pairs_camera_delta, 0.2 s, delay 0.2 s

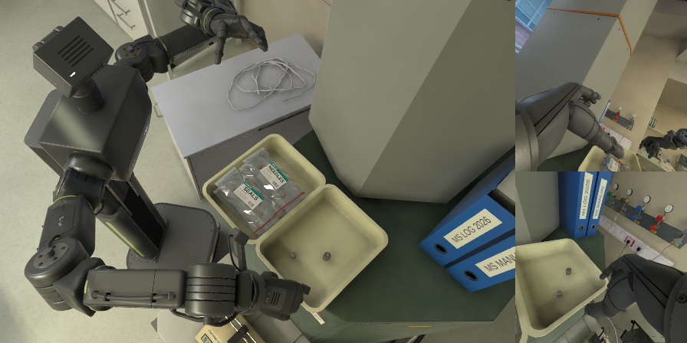R 52 200 674, 12 11 99, 94 30 -15, 33, tips 12 8 105, 13 70 106, 6 37 63, -9 34 55, -18 32 50. L -40 -251 773, 13 92 -37, -90 27 35, 81, tips 13 10 103, 18 -89 104, 3 -89 105, -11 -90 102, -24 -88 86. Camera 2224, 0 -46 -89

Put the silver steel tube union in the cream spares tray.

done
